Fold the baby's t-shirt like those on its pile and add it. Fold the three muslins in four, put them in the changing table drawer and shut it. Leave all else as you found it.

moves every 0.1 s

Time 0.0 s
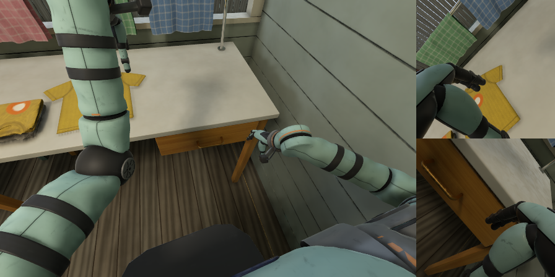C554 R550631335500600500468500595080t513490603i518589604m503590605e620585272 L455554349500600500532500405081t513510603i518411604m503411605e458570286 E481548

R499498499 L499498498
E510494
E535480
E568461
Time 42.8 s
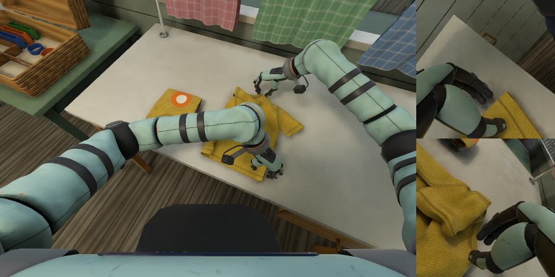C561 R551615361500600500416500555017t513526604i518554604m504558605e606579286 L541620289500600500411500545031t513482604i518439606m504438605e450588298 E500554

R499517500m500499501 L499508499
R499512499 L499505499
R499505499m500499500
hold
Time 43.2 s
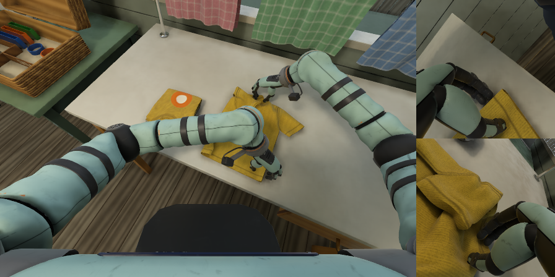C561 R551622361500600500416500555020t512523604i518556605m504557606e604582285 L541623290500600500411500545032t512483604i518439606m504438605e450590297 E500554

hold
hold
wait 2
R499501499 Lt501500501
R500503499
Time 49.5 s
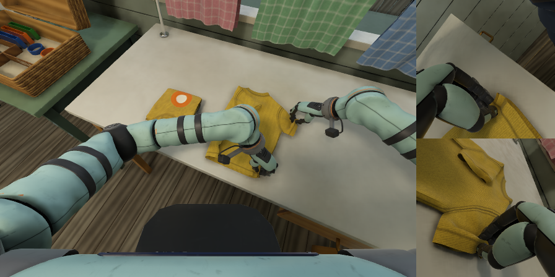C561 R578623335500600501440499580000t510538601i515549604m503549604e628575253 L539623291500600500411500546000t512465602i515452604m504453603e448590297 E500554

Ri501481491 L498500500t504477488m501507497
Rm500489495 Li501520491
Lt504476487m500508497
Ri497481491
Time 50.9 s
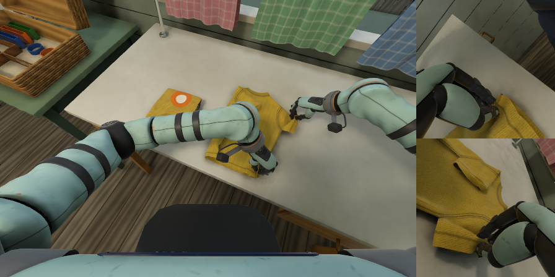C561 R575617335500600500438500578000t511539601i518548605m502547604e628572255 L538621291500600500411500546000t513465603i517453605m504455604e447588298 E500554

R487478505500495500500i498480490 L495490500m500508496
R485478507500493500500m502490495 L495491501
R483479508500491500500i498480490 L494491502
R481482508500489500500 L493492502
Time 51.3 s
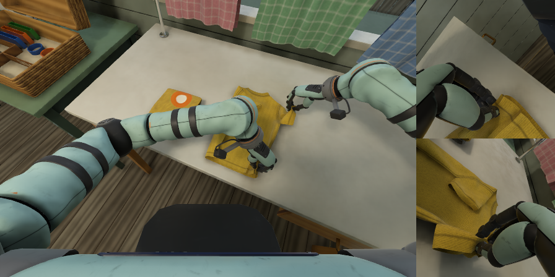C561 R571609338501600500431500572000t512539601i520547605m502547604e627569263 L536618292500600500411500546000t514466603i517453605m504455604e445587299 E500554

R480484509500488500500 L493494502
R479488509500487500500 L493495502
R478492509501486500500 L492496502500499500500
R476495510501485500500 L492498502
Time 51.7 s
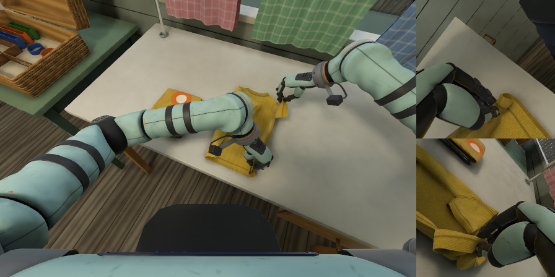C561 R561604343501600501417500556000t511539601i518548605m502547604e622570272 L533615293500600500411500545000t514466603i517453605m505455604e443586300 E500554

R476497510500484500500 L492498502500499500500
R476498510500484500500 L492498502
R476499509500484500500 L492499502
R477504509500484500500 L492501502
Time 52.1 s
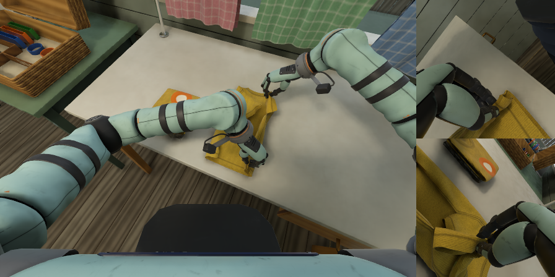C561 R550603348500600500406500533000t511539601i518548605m502547604e613572283 L530615295500600500410500545000t514466603i517453605m505455604e439586300 E500554

R478510509500485500500 L492502501
R480513508501486500500 L492504501
R482514506501487500500 L493505502
R485515505501490500500 L494504501
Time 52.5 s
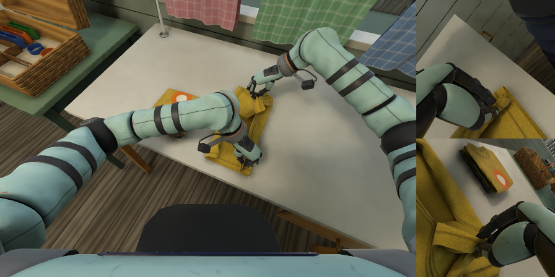C561 R542609352500600501401500512000t511539601i518548605m502547604e603575290 L527617296500600500410500545000t514466603i517453605m505455604e437587299 E500554

R488516504500492500500 L496504500
R492514503500494500500 L497504500
R494510501501496500500 L498503500
R497505500
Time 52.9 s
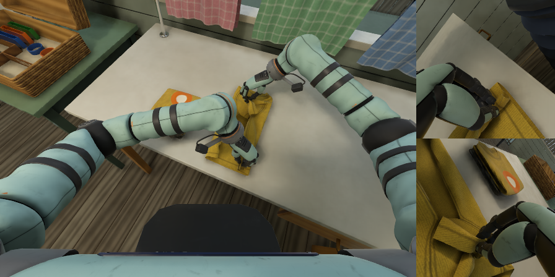C561 R538616353500600501400500502000t511539601i518548605m502547604e598578293 L526619296500600500410500545000t514466603i517453605m505455604e436588298 E500554

R499500499500500499500 L499499499
hold
hold
R499499499 L499499499t503473485
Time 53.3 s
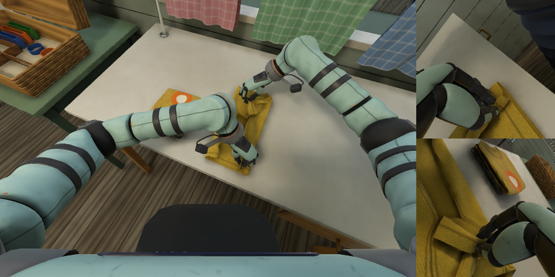C561 R538617354500600501400500502000t511539601i518548605m502547604e597578293 L526620296500600500411500545000t514466603i517453605m505455604e435588298 E500554

R499500499t504515493i498485494m502493497 Lt502480491i499516493m499505498
R499500499t502500499i499495498m501499499 L498500499t500495498i500505498m499499500
R498500499500501500500t502490503i500502500m501503501 L498500500t498505501i499497500m499496501
R496500499t502485503i502507500m500508500 L497500500t498511501i497491500m500491501
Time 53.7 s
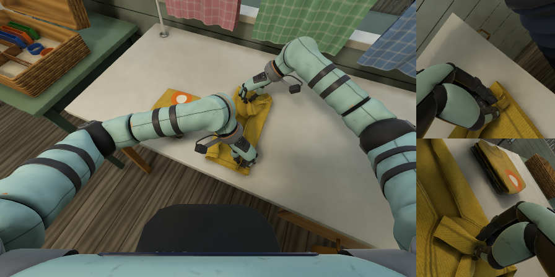C561 R538617354500600500400500503000t511535602i517548605m503548605e597579293 L526620296500600500411500545001t513467603i519453605m503452605e435588298 E500554

R495501499500501500500t502489503i501505501m500505501 L496499501t499508502i499494500m500495501
R494500499500501500500t501489501i500508500m500507500 L495499501t500509501i500492500m500493500
R493499499500501500500t500497500i500502500m500502500 L494499501t500503500i500497500m500498500
R491499500500502500500t500495500i500505500m500505500 L493499502t500506500i500494500m500494500
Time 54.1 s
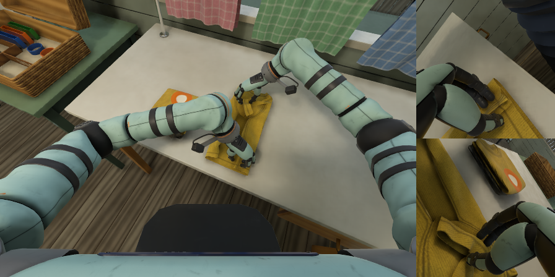C561 R535618354500600500400500505021t513522605i518556605m503556605e596579293 L523620297500600500410500545020t513477604i518444605m503445605e433588298 E500554

R489499500t500499500i500502500m500502500 L491499503t500502500i500498500m500498500
R484498501501502500500t500495500i500505500m500505500 L485499506t500505500i500495500m500495500
R480498501501502500500t500498500i500502500m500502500 L480498510t500502500i500498500m500498500
R481498501500503500500t500497500i500503500m500503500 L480498511500499500500t500503500i500497500m500497500
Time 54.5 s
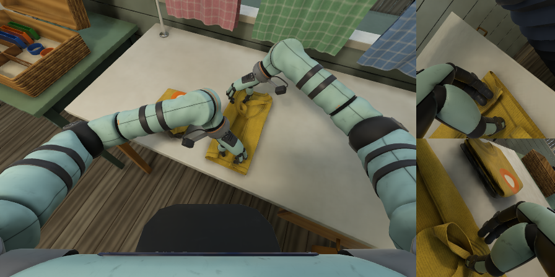C561 R528618355500600501400500508028t513519605i518560605m503560605e592580295 L517620301500600500410500544028t512481604i518440605m503440605e428587297 E500554

R485497502500503500500 L483497509
R490493502500503500500 L487492509500498500500
R493488501500503500500 L490486509500497500500e492494501
R495485500500503500500 L493481508500497500500
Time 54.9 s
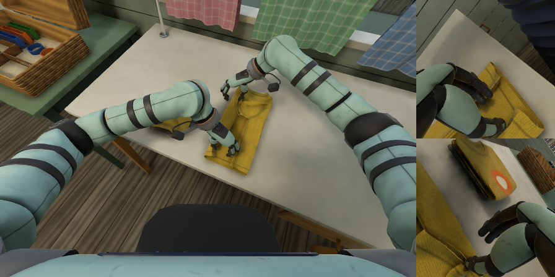C561 R524615356501600500401501512031t513518605i518561605m503562605e590579297 L511616305500600500409501541031t512482604i518438605m503439605e423585297 E500554

R497483500501503500500 L495480507500496500500
R498485500501502500500 L497482505500496500500
R499488499500502500500 L499485504500497500500
R499492499 L500491502
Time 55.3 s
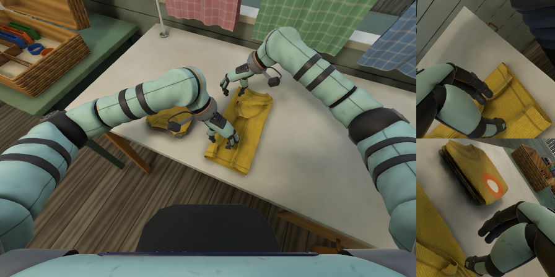C561 R523610356501600501401501516031t513518605i518561605m503562605e591576298 L511610308501600500407501537031t512482604i518438605m503439605e421581300 E500554

hold
hold
B500500499
B500502492
B501506478
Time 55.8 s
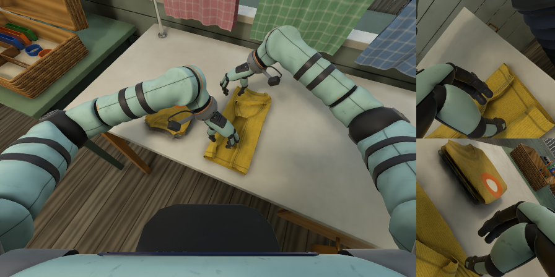C561 R523610356501600501401500516031t513518605i518561605m503562605e590576299 L510610308500600500407500537031t512482604i518438605m503439605e421580299 E500554

B502509462
B502512449
B503515439
B503517433
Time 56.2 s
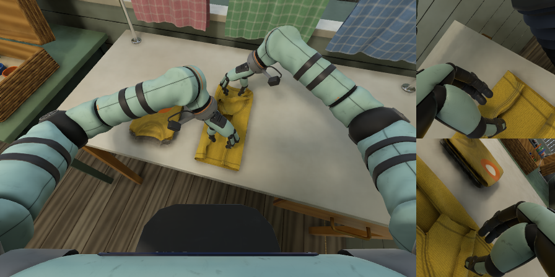C561 R523610356501600501401500516031t513518605i518561605m503562605e589576300 L511610308500600500407501537031t512482604i518438605m503439605e420580298 E500554

B503516432
B503516434
B503515439
B503512449
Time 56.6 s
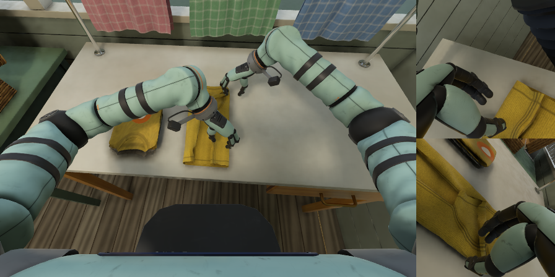C561 R523610356501600501401500516031t513518605i518561605m503562605e590576300 L511610308500600500407501537031t512482604i518438605m503439605e421580298 E500554

B502508463
B501505479
hold
hold
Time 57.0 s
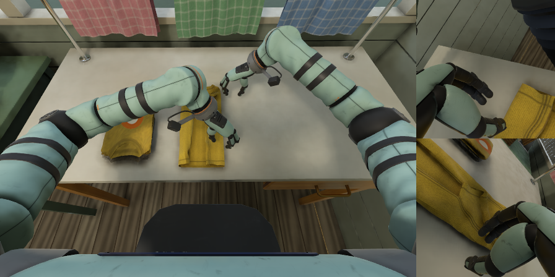C561 R523610356501600501401500516031t513518605i518561605m503562605e591576298 L511610308500600500407501537031t512482604i518438605m503439605e421580300 E500554

hold
hold
R499498500500502500500 L497498504500497500500
R498497501500504500500 L494497509500494500500
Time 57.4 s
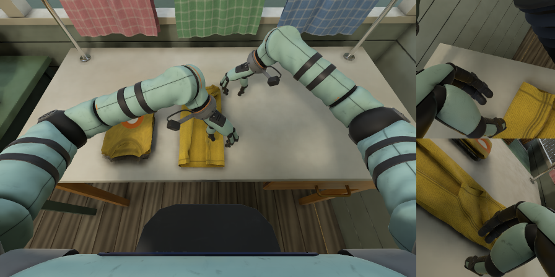C561 R523609356501600500402501518031t513518605i518561605m503562605e591576298 L510609310500600500406501534031t512482604i518438605m503439605e421580300 E500554

R498496503500506500500 L491497514500490500500
R498495504500508500500t500499500 L488496518500488500500t500501500
R498495504500509500500 L487495520500486500500
R497496504500509500500 L486495522500485500500
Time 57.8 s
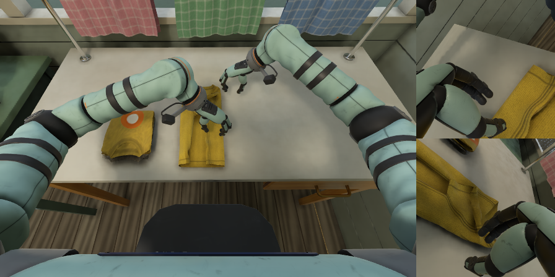C561 R522608359501600500405500530032t513517605i518561605m503562605e591575298 L505608318501600499401501515032t512483604i518438605m503439605e416579299 E500554

R497496504500510500500 L486496523501485500500
R497495504501510500500i500501500m500501500 L486495523501484500500m500499500
R498495505501510500500 L486495523500484500500
R498495505500510500500 L486495523500485500500
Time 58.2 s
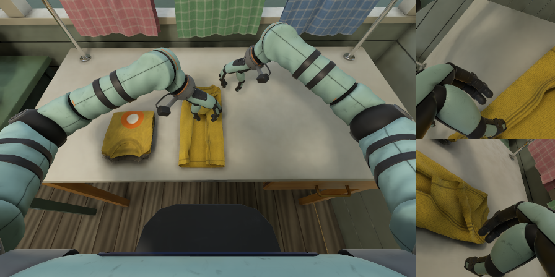C561 R521607361501600500410501544033t513517605i518562605m503562605e591574299 L499607329501600499400501491032t512483604i518438605m503438605e412577298 E500554

R498495505500510500500 L487495522501485500500
R498495505500510500500 L487495522501484500500i500499500
R497495504500509500500 L486495522500484500500
R497495504500509501500 L486495523500485501500e498498500
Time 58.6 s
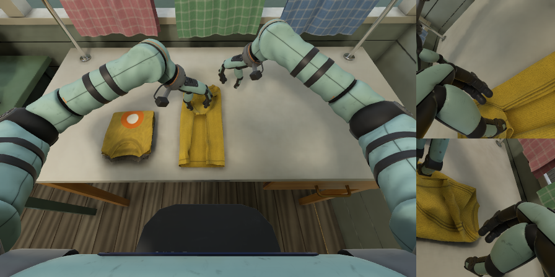C561 R520605364501600500418501557033t513517605i518562605m503562605e590573300 L493605339501600500405500468033t512483604i518438605m503438605e408574297 E500554

R497495505501510501500 L486495523500485501500
R498495505501510500500t500499500 L487495523501485500500t500501500
R498495504500510500500 L487495522501485500500
R497494504500510500500 L486496522500484500500
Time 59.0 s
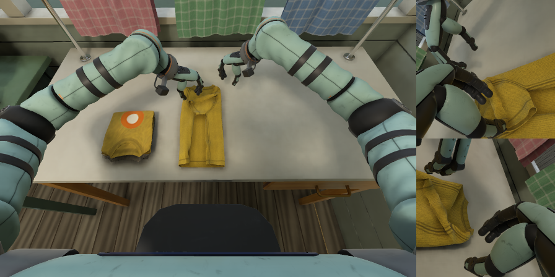C561 R519604366500600500428500569033t512516605i518562605m503562605e589572301 L487604350500600500415500447033t512484604i518438605m503438605e407573297 E500554

R497495505500509500500 L486495522500484500500
R498495505500509500500i500501500m500501500 L486495523501485500500m500499500
R498495504501510500500 L487495523501485501500
R498495504501510500500 L487495522500485501500
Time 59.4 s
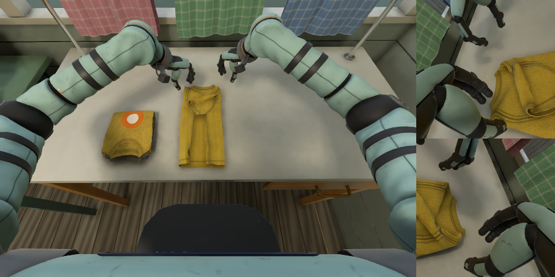C561 R518602369500600500438500579034t512516605i518563605m503563605e587570302 L481602361500600499430500428034t512484604i518438605m503437605e408571298 E500554

R498495504500509500500 L488495521500485500500
R498495504500508500500 L489495519501487500500
R498496503500507500500 L491496514501490500500
R499497501500505500500 L493497510501492500500
